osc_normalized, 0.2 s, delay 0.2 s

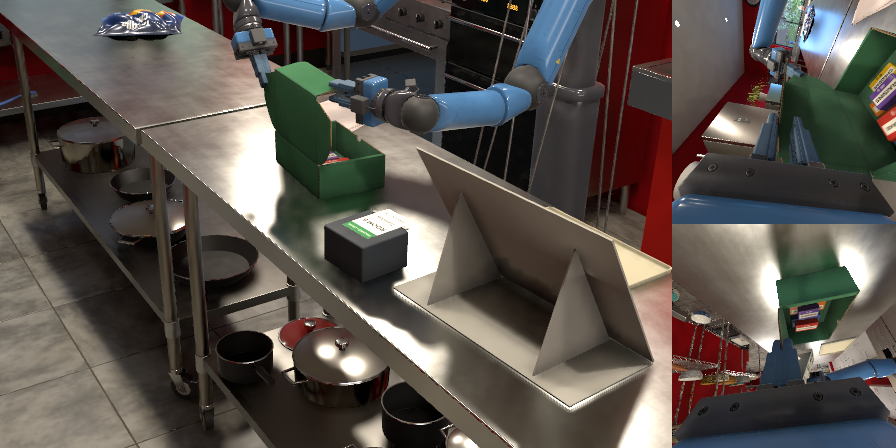R 670 -201 1160, 4 66 -75, -100 8 1, 2. L 639 73 1205, 27 -96 -1, -2 0 -100, 21. Base. Camera 1586 1641 1801, -46 -77 -44, -86 52 0

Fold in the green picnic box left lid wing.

[0.000, 0.000, 0.000, 0.000, 0.000, 0.000, 1.00, 0.020, 0.152, 0.024, 0.135, 0.022, -0.080, 0.28, 0.000, 0.000, 0.000]
